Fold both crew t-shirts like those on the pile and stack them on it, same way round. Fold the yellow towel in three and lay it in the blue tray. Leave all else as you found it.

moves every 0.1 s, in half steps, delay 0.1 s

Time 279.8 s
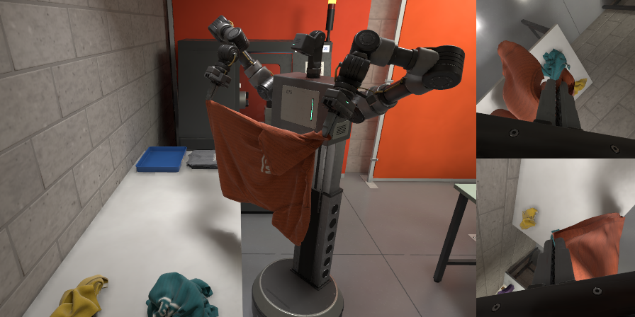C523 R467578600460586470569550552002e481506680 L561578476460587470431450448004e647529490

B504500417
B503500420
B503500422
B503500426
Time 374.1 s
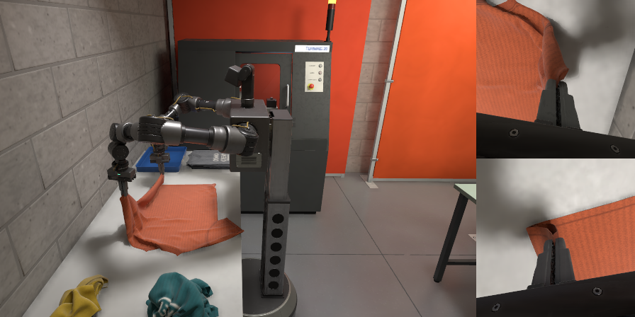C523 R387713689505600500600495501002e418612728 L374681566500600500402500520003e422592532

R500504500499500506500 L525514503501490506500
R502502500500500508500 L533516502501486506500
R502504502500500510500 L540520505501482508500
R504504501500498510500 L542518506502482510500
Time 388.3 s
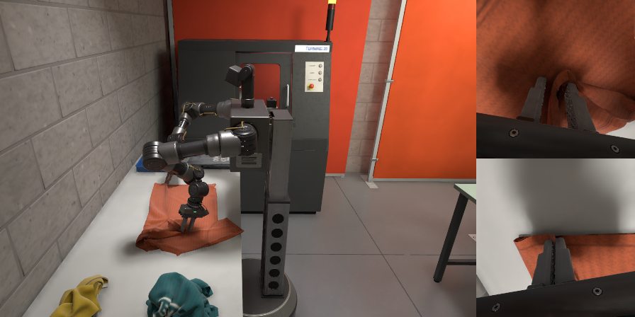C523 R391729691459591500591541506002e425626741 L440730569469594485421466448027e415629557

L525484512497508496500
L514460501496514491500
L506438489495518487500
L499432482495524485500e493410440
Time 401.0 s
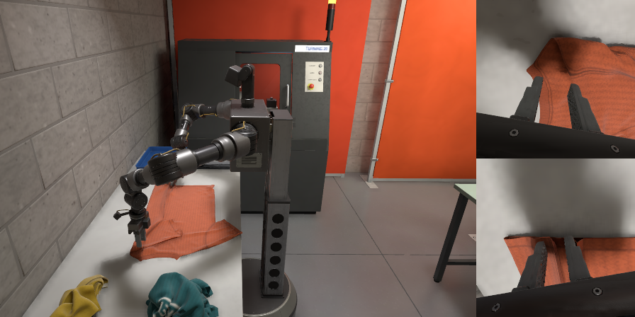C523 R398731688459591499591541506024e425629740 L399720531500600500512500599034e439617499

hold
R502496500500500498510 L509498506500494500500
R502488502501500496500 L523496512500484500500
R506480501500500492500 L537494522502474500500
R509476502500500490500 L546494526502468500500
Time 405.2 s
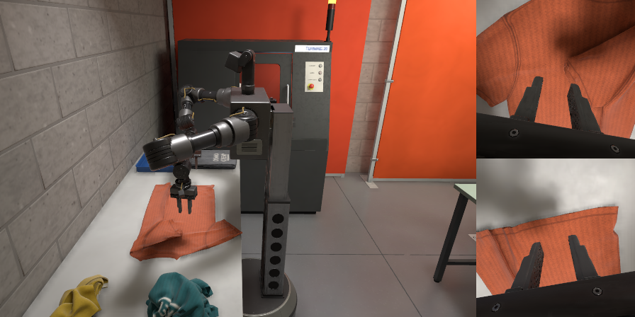C523 R433703690500600500600500506034e424601741 L442698560500600500401500517034e435604505

R502456500e500458500 L500456500e500456500
R500458500e500458500 L500458500e500458500
R500460500e500460500 L500458500e500458500
R500460500e500460500 L500460500e500460500
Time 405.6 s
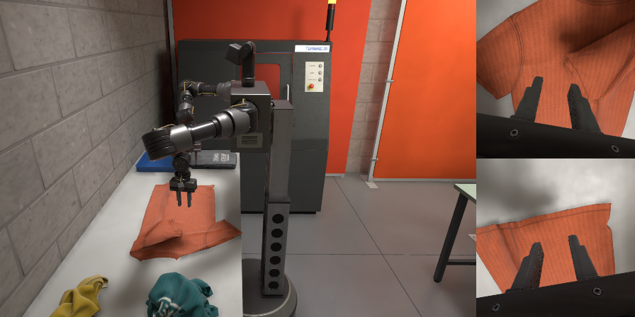C523 R433694690500600500600500506034e424592741 L442689560500600500401500517034e435595505

R500460500e500460500 L500460502e500460500
R500460500e500460498 L500462500e502462500
R500468500e500466498 L500468500e500464502
R502482500 L502482500
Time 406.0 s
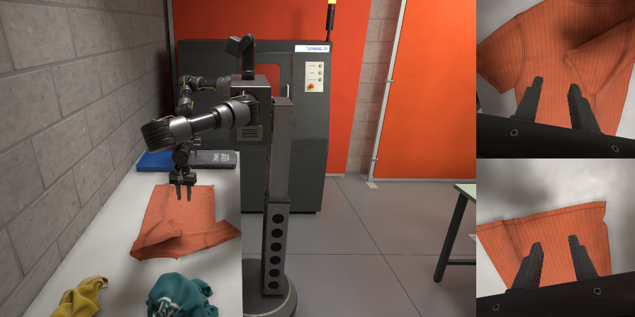C523 R433687690500600500600500506034e424585741 L442682560500600500401500517034e435588505

hold
hold
hold
hold
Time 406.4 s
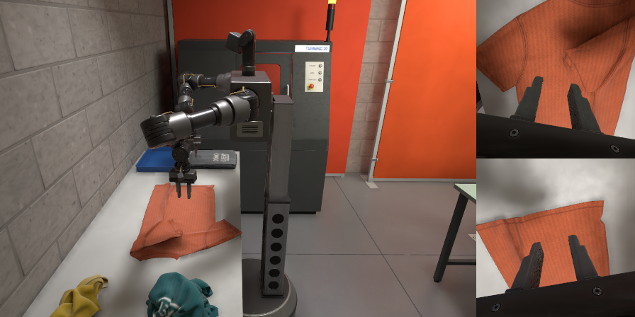C523 R433685690500600500600500506034e424582741 L442679560500600500401500516034e434585505

R500498500 L500498500
R502500500500500500497 L502500502500498500500
R506506501 L511508504500494500500
R512514500 L524516510500488500500
R520524498 L537526515500482500500
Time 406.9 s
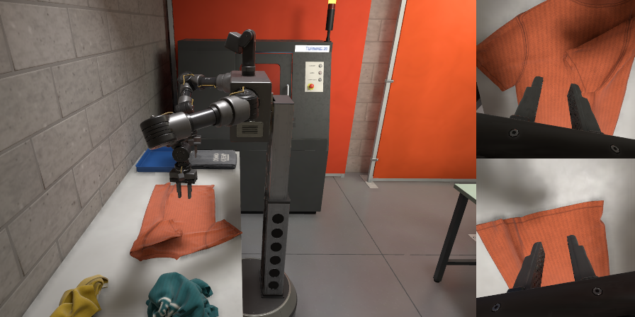C523 R434685690500600500600500506031e424583741 L443680560500600500401500514034e434585506

R526530497 L548534519500478500500
R532536498 L557542522500474500500
R532538498500498502500e508552500 L561544523500472500500
R534542498e513560502 L564546525500470500500
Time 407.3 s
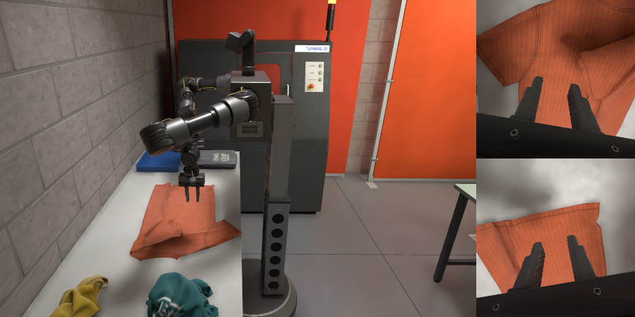C523 R439691689500600500600500506031e424588740 L452687564500600500400500499034e432593510

R534542498e512556500 L564546525500470500500
R534542498e509548496 L564546527500470500500
R534540496e509546494 L562546525500472500500
R536540495 L563546523500472498500
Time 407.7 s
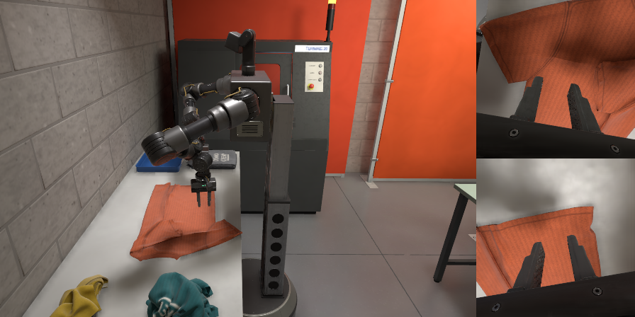C523 R445699689500600500600500507031e426599740 L464696569500600500402500479034e429606520

R536540495 L563546523500472500500
R540540495 L568544526500472500500
R542538494 L570544528500474500500
R542538494 L570542528500476500500
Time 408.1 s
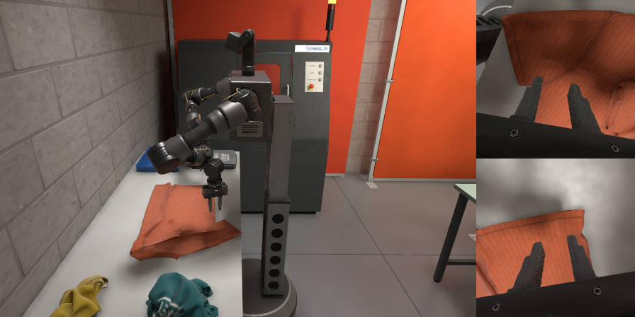C523 R452707688500600500600500507031e428608738 L477705573500600500408500462034e430620533

R542540494e524552498 L570544528500474500500
R538542495e533558504 L564546525500474500500
R534544496500498500500e534554508 L557550520500474500500
R526546499 L543552514500478500500
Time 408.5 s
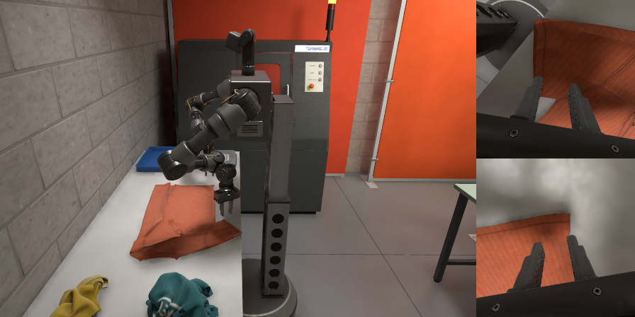C523 R460715687500600500600500507031e433617737 L490714578500600500416500446034e435634547

R518546499 L530552511500482500500
R510544500 L517548505500486500500e546530443
R506536499 L509538502500490500500e545524437
R502522500 L502522500e532514451
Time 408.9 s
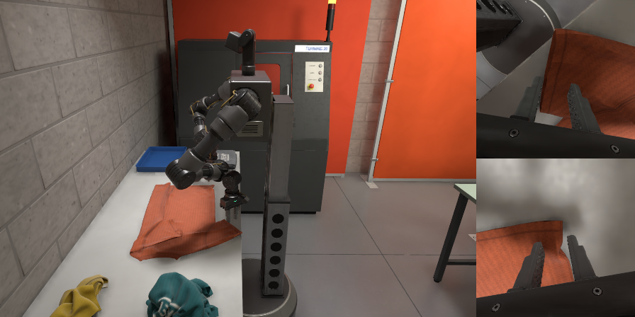C523 R463724687500600500600500508031e438625738 L495723580500600500422500437034e443643544

hold
hold
hold
R500502500 L500502502
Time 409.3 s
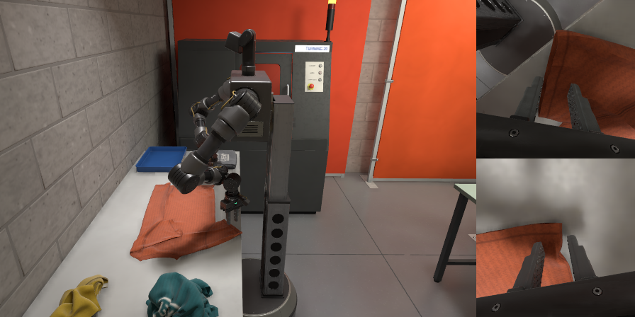C523 R463726687500600500600500508031e439627739 L495725580500600500423500436034e447645538

R500510500 L502510502
R500518500 L504520501e523508469
R500524502 L502526500e533510457
R500526502 L502528500e533510457
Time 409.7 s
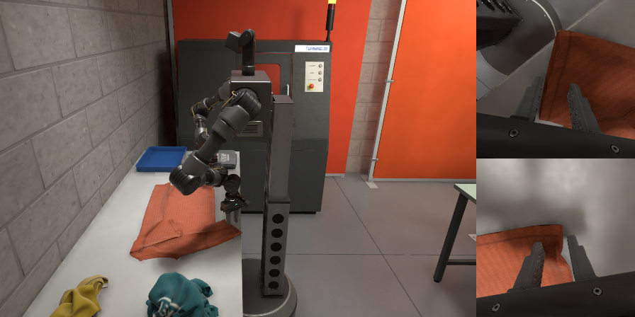C523 R463728687500600500600500508031e440627739 L496728581500600500423500436034e449645537

R500528502 L502528502e528510466
R498526502500502500500 L502526502e523506473
L500516502e515504483
R498506500
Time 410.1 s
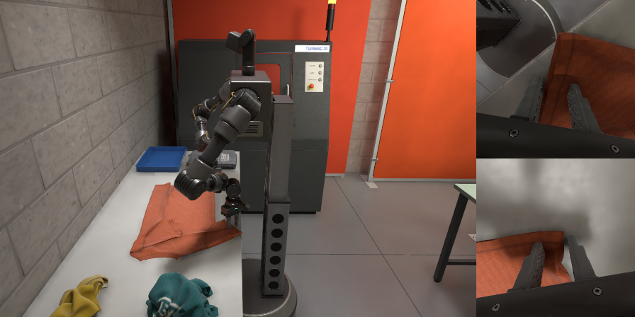C523 R463733687500600500600500507031e442630739 L496733581500600500423500436034e455647530

hold
R500500500
hold
L500502502
R500502500 L500504502
R500504500 L500506500
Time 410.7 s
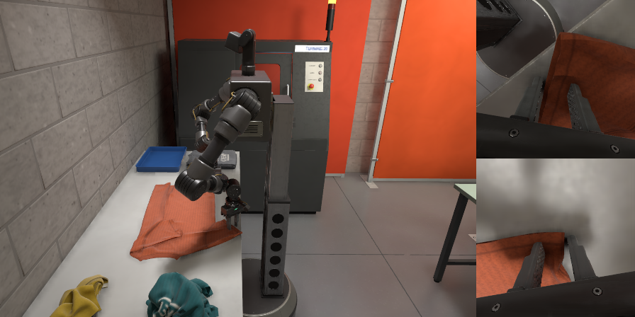C523 R463733687500600500600500507031e442630739 L496733581500600500423500436034e456648529

R500504500 L500506500
L500508500
R500504500 L500506500
hold
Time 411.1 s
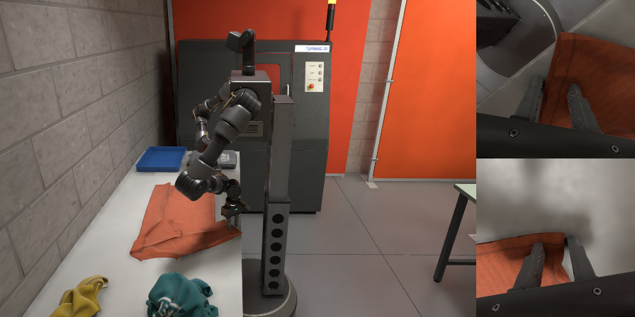C523 R463734687500600500600500507031e442630739 L496734581500600500423500436034e456648529

L500504500
hold
hold
R500504500500500498469 L500504500502500498466
R496504499 L497504496
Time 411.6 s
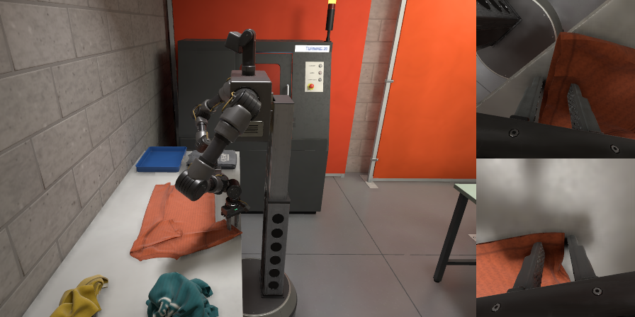C523 R463734687499600500600501507031e443631739 L496734581500600500423499436034e456648529

R490504500 L493504493
R486504499 L488504490
R487504498 L490504492
R490504500 L493504493
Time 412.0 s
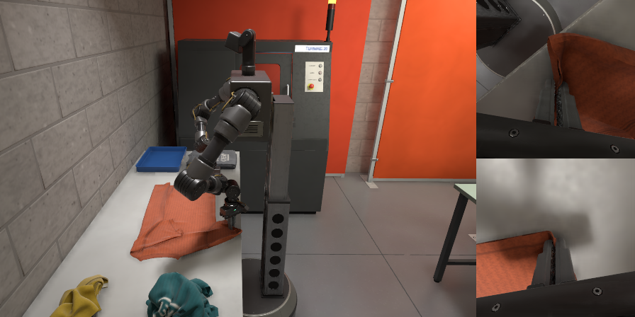C523 R461734687500600500600500507003e442630739 L494734580500600500423500436003e455646528

hold
hold
hold
hold
R498500500 L496496499500502500500
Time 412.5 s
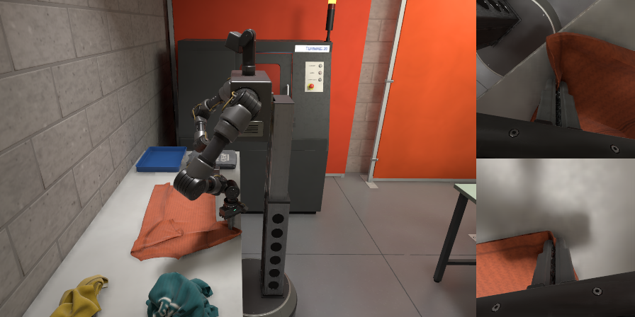C523 R460734687500600500600500507003e442630738 L494734579501600501423501436003e455645526

R498496500500500498500 L496486499500506498500
R498490500499500496500 L494472499499510496500
R498486500501498496500 L492460500499514496500
R496484501501498494500 L488454500499516496500
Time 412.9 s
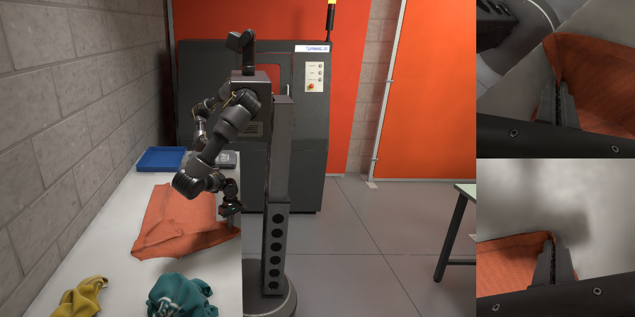C523 R460732687502600500600498507003e441629739 L493729579502600501420502441003e452644527

R496482499501500494500 L484454499499518496500
R492482500501500494500 L481456497499518494500
R492484500501500494500 L477456498499518494500
R489484498501500494500 L473458497499518494500
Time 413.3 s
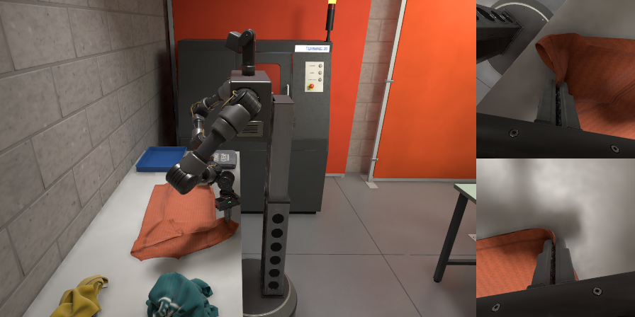C523 R459729687505600500600495508003e439627738 L490721579505600500414505449003e447641530

R489484498501500494500 L469460498499518494500e456460512
R489484498501500494500 L467462496501518494500e460454503
R487486498501500494500 L465464496501516496500e464454494
R486486499501500494500 L462466495501516496500
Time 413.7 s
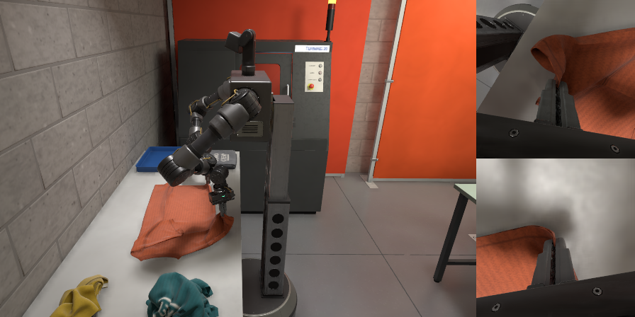C523 R457726687509600501599491508003e437624738 L484714578509600499409508460003e439634533

R486488499501500494500 L461468497501516496500
R486490499 L457472498501516494500
R484490499499500496500 L455472496501516494500
R484490499499500494500 L453476497501516496500
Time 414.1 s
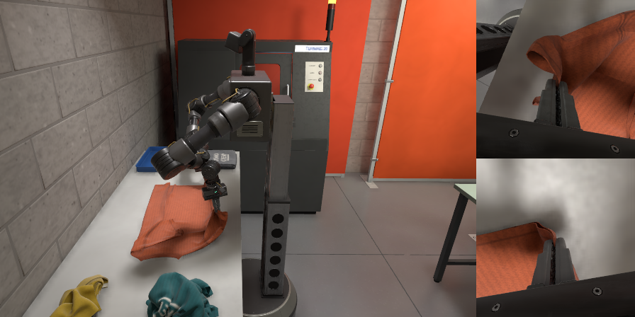C523 R454724686512599501599487508003e435622737 L476708577512599499405511469003e434625530

R484490499501500494500 L453478497501516496500
R484492499501500494500 L452482495503514495500
R484494499501500496500 L452484495503514495500
R484494499501500496500 L452486495503514495500
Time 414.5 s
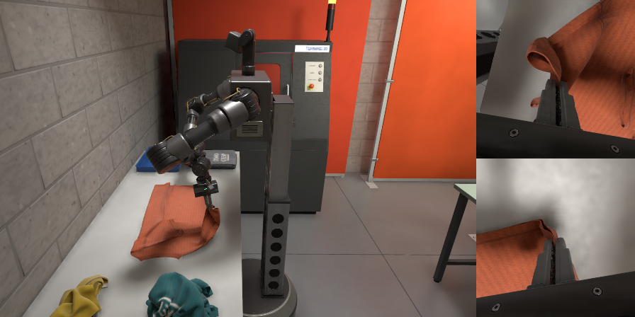C523 R451722686516599501598484508002e433619736 L467704577515599499403514479003e431617526

R483494497501500494500 L450488495501516496500
R481494497 L448490495501516496500
R482496499499500494500 L448494495501514496500
R482498499 L448496495501514496500
